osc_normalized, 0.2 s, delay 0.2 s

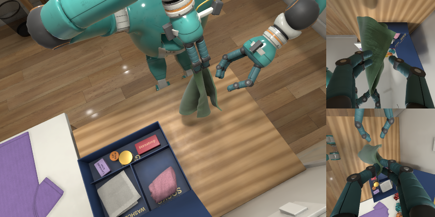R 458 -70 423, 33 17 -93, 94 0 34, 0, tips 0 -9 147, 12 6 147, -12 7 148. L 478 21 316, 13 -78 -61, 99 11 8, 36, tips 0 27 146, 12 -26 146, -12 -26 147. Base. Camera 719 -216 852, -39 5 -92, 34 94 -9

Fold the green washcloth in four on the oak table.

[0.000, 0.000, 0.000, 0.000, 0.000, 0.000, 1.00, 0.000, 0.000, 0.000, 0.000, 0.000, 0.000, 0.000, 0.000, 0.000, 0.012, 0.149, -0.021, -0.058, 0.034, 0.040, 0.42, 0.000, 0.000, 0.000, 0.000, 0.000, 0.000, 0.000, 0.000, 0.000, 0.000, 0.000, 0.000]
